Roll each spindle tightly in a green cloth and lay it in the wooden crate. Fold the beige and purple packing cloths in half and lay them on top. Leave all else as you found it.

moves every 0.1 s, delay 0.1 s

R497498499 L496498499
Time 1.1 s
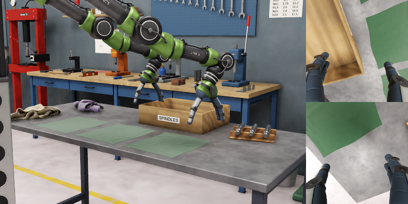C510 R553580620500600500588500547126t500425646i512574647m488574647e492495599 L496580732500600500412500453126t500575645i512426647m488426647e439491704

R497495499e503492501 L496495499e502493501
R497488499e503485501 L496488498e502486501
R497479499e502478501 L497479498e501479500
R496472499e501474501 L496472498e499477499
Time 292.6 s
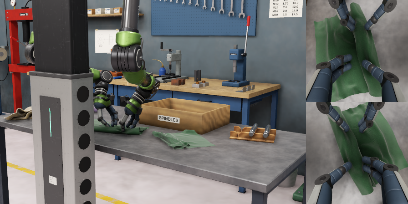C510 R471605687471590532560491579024t500479646i512520646m488520647e477520607 L450605702539590481440509421023t500521646i512480646m488480646e372520686

R497500496 L497500496
R497500496 L497500497
hold
R498500498 L499500498
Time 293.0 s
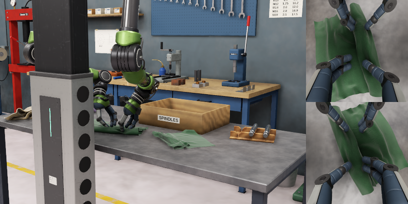C510 R470605686471590532560491579024t500479646i512520646m488520647e477520605 L450605701539590481440509421023t500521645i512480646m488480646e370520686

hold
Rm500498499
hold
hold
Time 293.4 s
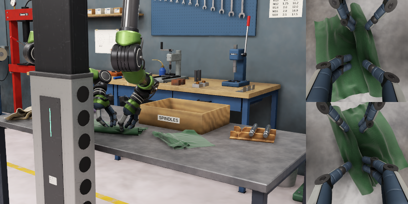C510 R470605685471590532560491579024t500479646i512520646m488520647e477519605 L449605701539590481440509421024t500521646i512480646m488480646e370519685

R500498500 L499498499
R500495500 L499495499
R500491500 L499491500
R500488499m500499500 L500487500
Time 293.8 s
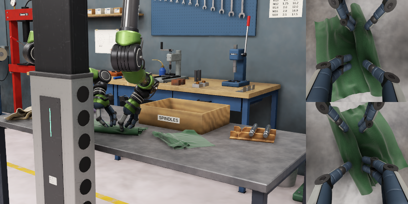C510 R470605685471590532560491579023t500479646i512520646m488519646e477519605 L449605700539590481440509421024t500522646i512480646m488480646e370519685

R500485499m500501500 L500485500t500499500
R500484500 L500484500
R499484500 L500484499
R499484500 L500484500
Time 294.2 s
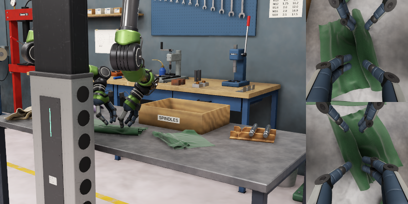C510 R470600685471590532560491579023t500479646i512520646m488519646e476519603 L449600700539590481440509421023t500521646i512480646m488480646e368519685

R500487500 L500487500
R500490500 L500490500
hold
hold
